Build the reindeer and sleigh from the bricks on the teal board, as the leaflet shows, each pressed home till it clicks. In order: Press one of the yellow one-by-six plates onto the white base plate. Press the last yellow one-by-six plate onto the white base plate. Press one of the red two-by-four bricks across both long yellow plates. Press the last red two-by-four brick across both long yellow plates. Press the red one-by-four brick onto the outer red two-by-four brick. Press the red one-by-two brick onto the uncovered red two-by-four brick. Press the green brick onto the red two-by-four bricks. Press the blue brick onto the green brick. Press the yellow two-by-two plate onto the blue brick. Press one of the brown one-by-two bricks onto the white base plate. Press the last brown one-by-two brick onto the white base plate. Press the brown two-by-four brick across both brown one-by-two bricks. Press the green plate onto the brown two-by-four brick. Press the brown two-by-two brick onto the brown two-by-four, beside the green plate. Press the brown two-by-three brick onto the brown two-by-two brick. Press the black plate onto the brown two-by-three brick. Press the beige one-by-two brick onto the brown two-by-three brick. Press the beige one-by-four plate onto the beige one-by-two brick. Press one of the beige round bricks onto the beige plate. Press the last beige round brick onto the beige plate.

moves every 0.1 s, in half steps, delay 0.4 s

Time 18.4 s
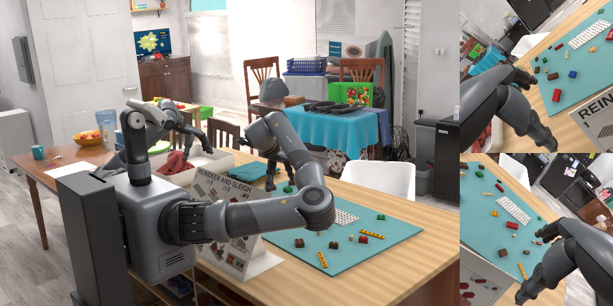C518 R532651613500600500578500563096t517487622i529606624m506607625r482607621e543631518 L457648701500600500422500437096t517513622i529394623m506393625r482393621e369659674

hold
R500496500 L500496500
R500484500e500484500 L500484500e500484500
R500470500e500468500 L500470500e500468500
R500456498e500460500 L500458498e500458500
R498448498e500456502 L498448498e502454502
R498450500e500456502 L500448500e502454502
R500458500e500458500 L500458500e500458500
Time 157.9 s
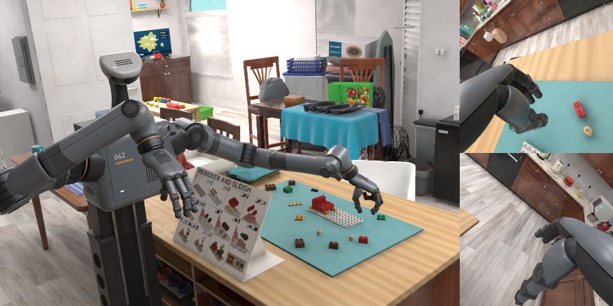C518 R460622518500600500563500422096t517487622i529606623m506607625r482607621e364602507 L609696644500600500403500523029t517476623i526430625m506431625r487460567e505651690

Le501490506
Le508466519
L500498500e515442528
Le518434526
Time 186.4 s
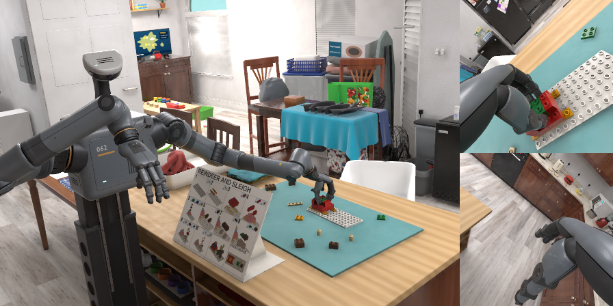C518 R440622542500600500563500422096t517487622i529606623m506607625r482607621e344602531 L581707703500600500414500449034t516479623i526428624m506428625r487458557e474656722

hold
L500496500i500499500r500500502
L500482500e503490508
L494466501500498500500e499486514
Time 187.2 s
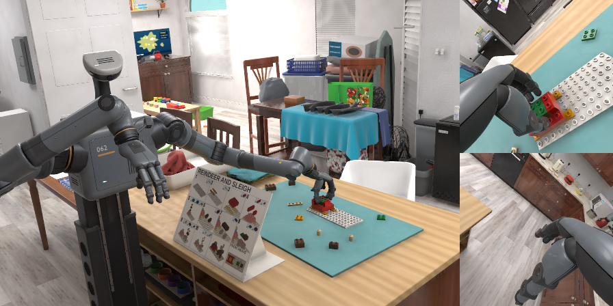C518 R440622542500600500563500422096t517487622i529606623m506607625r482607621e345602531 L580704703500600500414500449041t516482623i526425624m506425625r487460566e474655723

hold
hold
hold
hold
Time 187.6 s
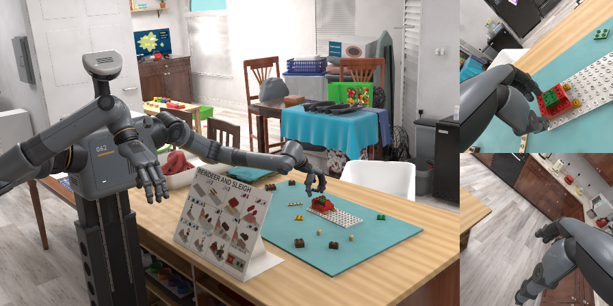C518 R439622543500600500563500422096t517487622i529606623m506607625r482607621e345602531 L572698704500600500420500440041t516482623i526425624m506425625r487460566e469656727

Le503486510
Le510462523
Le513446529
L502500500e515440528
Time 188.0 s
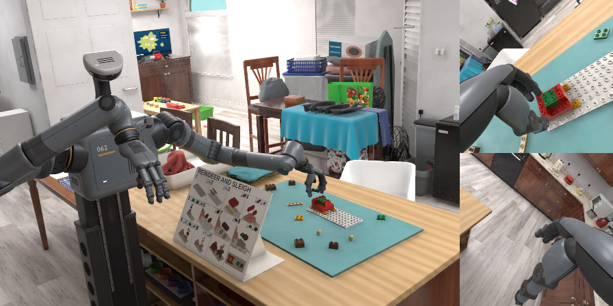C518 R440622542500600500563500422096t517487622i529606623m506607625r482607621e345602531 L573699704500600500420500440041t516482623i526425624m506425625r487460566e469656727

Le516438524
Le513452515
hold
hold
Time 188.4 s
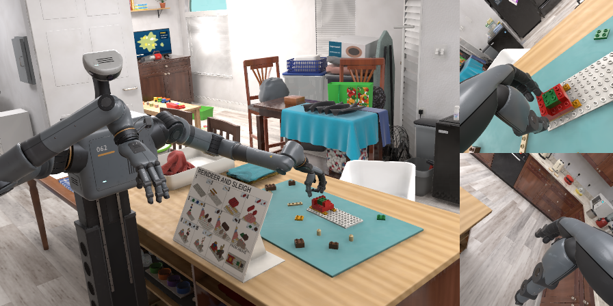C518 R440622542500600500563500422096t517487622i529606623m506607625r482607621e345602531 L573699704500600500420500440041t516482623i526425624m506425625r487460566e471645732

hold
L486490501500494500500t500502500i500498500m500498500
L468482503500488500500
L443486507500482500500m500498500
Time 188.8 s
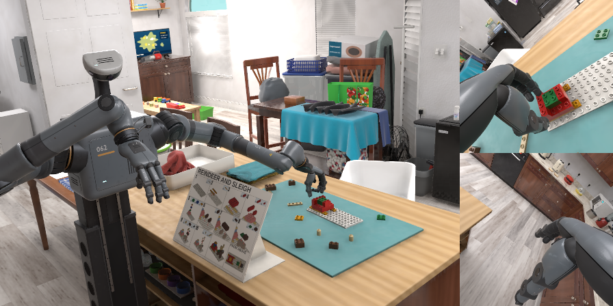C518 R440622542500600500563500422096t517487622i529606623m506607625r482607621e345602531 L572699704500600500420500440041t516482623i526425624m506425625r487460566e473639734

L421494510500476500500e455504526
L404502513500470500500e447506527
L396508512500468500500e442512522
L396514512500466500500e440516518
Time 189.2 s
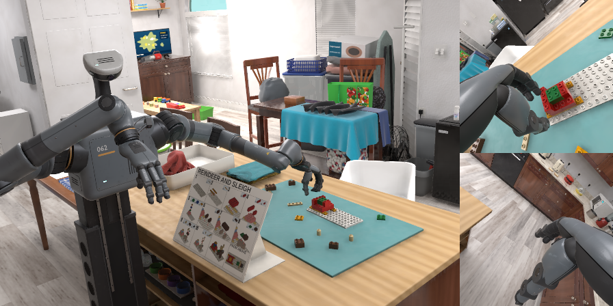C518 R440622542500600500563500422096t517487622i529606623m506607625r482607621e345602531 L565696705500600500425500433044t516484623i526423624m506423625r487460566e469639737

L398518512500466502500e440516514
L400524512502468502500e443516511
L404528513502470502500e443516507
L417530510500472502500e449516503
